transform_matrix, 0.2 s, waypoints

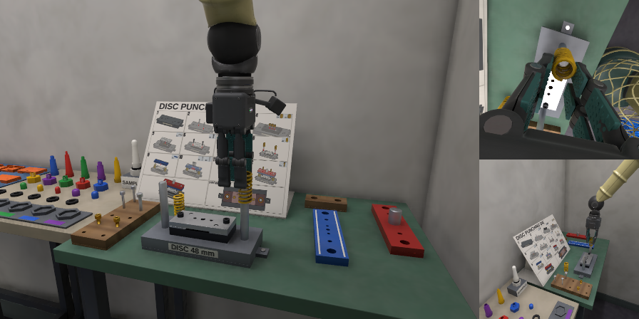R 538 -377 954, 1 0 -100, -98 21 -1, 26. Base. Camera 21 -428 1114, 97 8 -24, 8 -100 0
matrix: -0.211 -0.977 0.008 0.538 -0.977 0.211 -0.002 -0.377 0.000 -0.009 -1.000 0.954; gripper: 0.026
base: 0.000 0.000 0.000

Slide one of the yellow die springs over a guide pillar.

matrix: -0.211 -0.977 0.009 0.538 -0.977 0.211 -0.002 -0.377 0.000 -0.009 -1.000 0.923; gripper: 0.000
